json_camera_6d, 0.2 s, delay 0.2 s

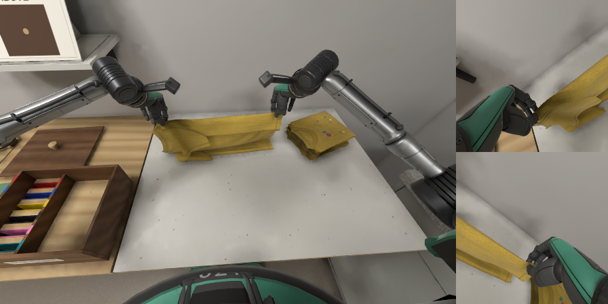R 163 -127 576, -1 63 77, -7 -77 63, 0, tips 16 46 121, 22 58 125, 4 56 124, -12 52 122, -28 54 109. L -212 -95 551, -1 65 76, 7 76 -64, 0, tips 18 -43 122, 23 -58 125, 4 -58 125, -12 -53 122, -28 -55 109. Base. Head -5 48. Camera 1372, 0 -63 -78
{"right": {"position": [0.163, -0.127, 0.576], "rotation": [-0.997, 0.051, -0.049, -0.071, -0.771, 0.632], "gripper": 0.000, "thumb": [0.016, 0.046, 0.121], "index": [0.022, 0.058, 0.125], "middle": [0.004, 0.056, 0.124], "ring": [-0.012, 0.052, 0.122], "little": [-0.028, 0.054, 0.109]}, "left": {"position": [-0.212, -0.095, 0.551], "rotation": [0.997, -0.049, 0.051, 0.071, 0.762, -0.644], "gripper": 0.000, "thumb": [0.018, -0.043, 0.122], "index": [0.023, -0.058, 0.125], "middle": [0.004, -0.058, 0.125], "ring": [-0.012, -0.053, 0.122], "little": [-0.028, -0.055, 0.109]}, "base": [0.000, 0.000, 0.000], "head": [-0.086, 0.836]}

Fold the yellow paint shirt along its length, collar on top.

{"right": {"position": [0.161, -0.146, 0.585], "rotation": [-0.998, 0.051, -0.049, -0.070, -0.774, 0.630], "gripper": 0.000, "thumb": [0.019, 0.069, 0.108], "index": [0.020, 0.040, 0.117], "middle": [0.004, 0.049, 0.121], "ring": [-0.012, 0.053, 0.122], "little": [-0.028, 0.055, 0.109]}, "left": {"position": [-0.213, -0.115, 0.561], "rotation": [0.997, -0.050, 0.051, 0.071, 0.763, -0.642], "gripper": 0.000, "thumb": [0.019, -0.069, 0.108], "index": [0.020, -0.039, 0.117], "middle": [0.005, -0.048, 0.121], "ring": [-0.012, -0.053, 0.122], "little": [-0.028, -0.055, 0.109]}, "base": [0.000, 0.000, 0.000], "head": [-0.086, 0.836]}
